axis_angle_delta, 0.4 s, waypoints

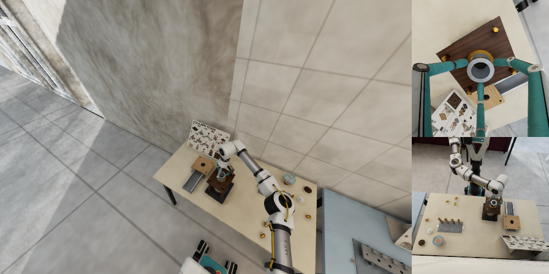R 555 193 240, 0 2 -100, -45 89 2, 59, tips 0 -36 198, 31 19 199, -31 19 199. Base. Camera 61 38 1149, 60 35 -71, 50 -87 0

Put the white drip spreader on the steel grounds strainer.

position: 0.5 -6.7 2.0; rotation: 0.49 -0.81 0.32 0.1; gripper: 7.0; thumb: 0.0 -0.5 0.1; index: 0.5 0.2 0.1; middle: -0.5 0.3 0.1
base: 0.0 0.0 0.0
